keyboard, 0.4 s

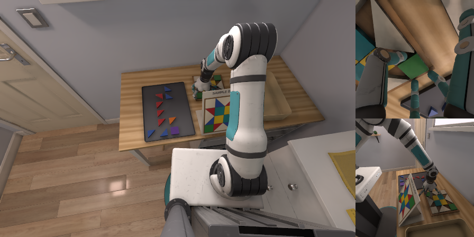R 154 790 591, -4 100 -1, -100 -4 -8, 60, tips 0 -38 147, 108 -35 133, 22 31 147, -22 31 147, -104 -34 137. Base. Camera 818, 0 89 46, 100 0 0

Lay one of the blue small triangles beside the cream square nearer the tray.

> a6 r20 q2 l2 x7 thumb 0 6 0 index 3 0 -2 middle -3 -4 0 ring 3 -5 0 little -3 0 -2
